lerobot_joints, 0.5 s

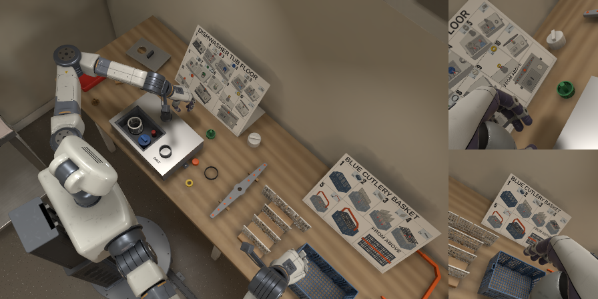R joints 7 90 40 107 93 -99 17, 404 -476 385, 0 0 -100, 100 0 0, 96, tips 15 -12 123, 21 106 124, 4 106 125, -13 107 122, -28 104 102. L joints 90 68 -92 119 67 -58 40, 525 248 132, -1 -1 -100, -95 30 1, 24, tips 15 -27 124, 24 -66 125, 6 -66 125, -10 -40 66, -22 -39 60. Torso joints 699. Base. Camera 123 -446 1478, 30 30 -91, 82 -57 8
{"right_j1.pos": 6.6, "right_j2.pos": 90.3, "right_j3.pos": 39.6, "right_j4.pos": 106.6, "right_j5.pos": 92.9, "right_j6.pos": -98.7, "right_j7.pos": 17.0, "right_grip.pos": 100, "right_thumb_x.pos": 14.9, "right_thumb_y.pos": -12.0, "right_thumb_z.pos": 123.1, "right_index_x.pos": 21.1, "right_index_y.pos": 105.7, "right_index_z.pos": 124.2, "right_middle_x.pos": 3.9, "right_middle_y.pos": 106.3, "right_middle_z.pos": 125.3, "right_ring_x.pos": -12.5, "right_ring_y.pos": 106.7, "right_ring_z.pos": 121.6, "right_little_x.pos": -28.1, "right_little_y.pos": 104.4, "right_little_z.pos": 102.2, "left_j1.pos": 90.2, "left_j2.pos": 68.0, "left_j3.pos": -92.4, "left_j4.pos": 119.0, "left_j5.pos": 67.1, "left_j6.pos": -57.9, "left_j7.pos": 40.4, "left_grip.pos": 25, "left_thumb_x.pos": 14.9, "left_thumb_y.pos": -27.0, "left_thumb_z.pos": 123.8, "left_index_x.pos": 23.9, "left_index_y.pos": -66.5, "left_index_z.pos": 125.2, "left_middle_x.pos": 5.9, "left_middle_y.pos": -66.4, "left_middle_z.pos": 125.2, "left_ring_x.pos": -9.8, "left_ring_y.pos": -40.3, "left_ring_z.pos": 65.9, "left_little_x.pos": -21.6, "left_little_y.pos": -39.0, "left_little_z.pos": 59.5, "t1.pos": 698.7, "forward.pos": 0.0, "left.pos": 0.0, "turn_left.pos": 0.0}

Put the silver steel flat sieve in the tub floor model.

{"right_j1.pos": 6.6, "right_j2.pos": 90.4, "right_j3.pos": 39.6, "right_j4.pos": 106.6, "right_j5.pos": 93.0, "right_j6.pos": -98.7, "right_j7.pos": 17.0, "right_grip.pos": 100, "right_thumb_x.pos": 14.9, "right_thumb_y.pos": -12.0, "right_thumb_z.pos": 123.1, "right_index_x.pos": 21.1, "right_index_y.pos": 105.6, "right_index_z.pos": 124.3, "right_middle_x.pos": 3.9, "right_middle_y.pos": 106.3, "right_middle_z.pos": 125.3, "right_ring_x.pos": -12.6, "right_ring_y.pos": 106.7, "right_ring_z.pos": 121.6, "right_little_x.pos": -28.2, "right_little_y.pos": 104.3, "right_little_z.pos": 102.2, "left_j1.pos": 89.2, "left_j2.pos": 69.5, "left_j3.pos": -93.3, "left_j4.pos": 107.9, "left_j5.pos": 53.1, "left_j6.pos": -73.7, "left_j7.pos": 74.9, "left_grip.pos": 25, "left_thumb_x.pos": 15.3, "left_thumb_y.pos": -27.6, "left_thumb_z.pos": 124.7, "left_index_x.pos": 23.5, "left_index_y.pos": -66.2, "left_index_z.pos": 126.0, "left_middle_x.pos": 5.9, "left_middle_y.pos": -66.1, "left_middle_z.pos": 125.7, "left_ring_x.pos": -9.8, "left_ring_y.pos": -40.5, "left_ring_z.pos": 65.7, "left_little_x.pos": -21.4, "left_little_y.pos": -38.9, "left_little_z.pos": 59.6, "t1.pos": 698.4, "forward.pos": 0.0, "left.pos": 0.0, "turn_left.pos": 0.0}
